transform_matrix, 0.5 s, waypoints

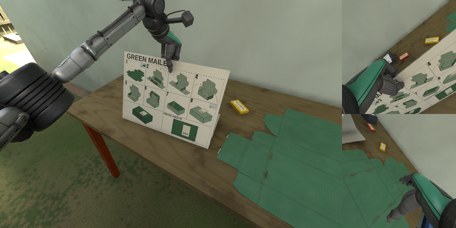R 391 -453 966, 0 0 -100, 100 0 0, 96, tips 15 -12 123, 21 106 124, 4 106 125, -13 107 122, -28 104 102. L 678 89 1037, -9 4 -100, -92 37 10, 0, tips 16 -36 124, 21 -49 125, 4 -50 123, -13 -48 122, -29 -53 109. Base. Head 8 35. Camera 144 13 1299, 73 11 -67, 14 -99 -2
right matrix: 0.000 1.000 -0.001 0.391 1.000 0.000 0.000 -0.453 0.000 -0.001 -1.000 0.966; gripper: 0.096; thumb: 0.015 -0.012 0.123; index: 0.021 0.106 0.124; middle: 0.004 0.106 0.125; ring: -0.013 0.107 0.122; little: -0.028 0.104 0.102
left matrix: -0.372 -0.924 -0.088 0.678 -0.928 0.370 0.038 0.089 -0.003 0.096 -0.995 1.037; gripper: 0.000; thumb: 0.016 -0.036 0.124; index: 0.021 -0.049 0.125; middle: 0.004 -0.050 0.123; ring: -0.013 -0.048 0.122; little: -0.029 -0.053 0.109
base: 0.000 0.000 0.000
head: 0.140 0.612

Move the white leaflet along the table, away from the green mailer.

right matrix: 0.000 1.000 0.000 0.391 1.000 0.000 0.000 -0.453 0.000 0.000 -1.000 0.966
left matrix: -0.371 -0.925 -0.079 0.679 -0.929 0.369 0.037 0.088 -0.005 0.087 -0.996 1.057; thumb: 0.018 -0.062 0.113; index: 0.019 -0.031 0.116; middle: 0.005 -0.045 0.121; ring: -0.011 -0.043 0.119; little: -0.027 -0.052 0.109
